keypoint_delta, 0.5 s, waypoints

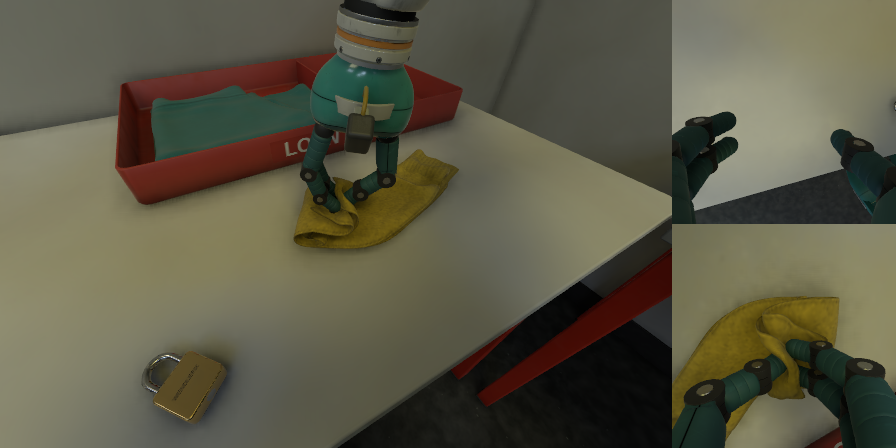R 9 206 251, -13 99 1, -99 -13 6, 0, tips 0 -5 142, 12 9 145, -12 8 145. L -371 59 20, -2 98 18, 99 -1 15, 78, tips 0 48 146, 12 -47 147, -12 -47 147. Base. Head -40 45. Camera 1047, 0 71 71, 100 0 0

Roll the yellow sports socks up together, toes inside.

R444463501542499498542506498t500509496i500492497m500492497 L500500500504500501495500499t500500500i500500500m500500500 B500500500
